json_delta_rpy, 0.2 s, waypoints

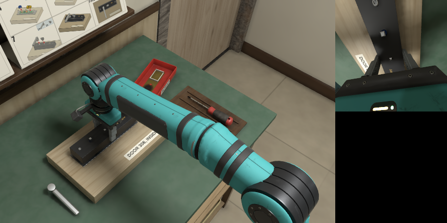R 823 14 84, 0 0 -100, 100 7 0, 58. Base. Camera 250 427 992, 41 -52 -75, -72 -69 8

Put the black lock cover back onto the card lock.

{"arm": {"position": {"x": -0.1, "y": 0.3, "z": -4.1}, "rotation": {"roll": 0.0, "pitch": 0.1, "yaw": 0.2}, "grip": 0.44}}
